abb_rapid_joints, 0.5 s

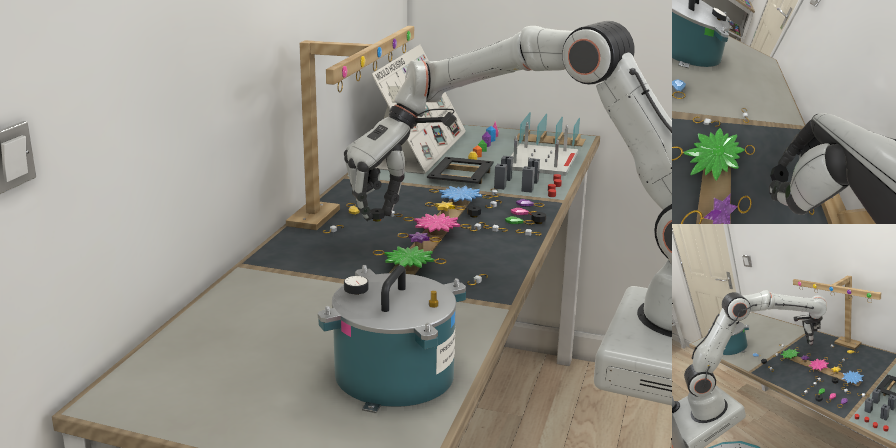R joints 17 32 79 19 75 -112, 708 -63 94, 1 0 -100, 55 83 0, 13, tips 21 41 177, 22 88 178, 9 63 90, -14 59 80, -31 59 72. Torso joints 374. Base. Camera -49 1576 790, 43 -82 -37, -89 -45 -3
MoveAbsJ [17.4,31.7,79.1,19.3,74.8,-111.6], vmax, fine, tool0;
g_MoveTo 12.9;
Set_thumb [21.5,41.1,176.6];
Set_index [22.1,88.2,178.1];
Set_middle [9.0,62.5,89.6];
Set_ring [-14.5,59.3,80.1];
Set_little [-31.1,59.1,72.4];
Set_torso [374.3];
Set_base [0.0,0.0,0.0];

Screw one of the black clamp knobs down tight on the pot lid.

MoveAbsJ [6.7,25.6,80.8,13.1,87.5,-121.5], vmax, fine, tool0;
g_MoveTo 0.0;
Set_thumb [22.5,60.7,171.4];
Set_index [24.8,70.6,172.6];
Set_middle [8.9,62.4,89.6];
Set_ring [-14.8,60.4,79.8];
Set_little [-30.5,59.3,71.8];
Set_base [0.1,0.1,0.0];
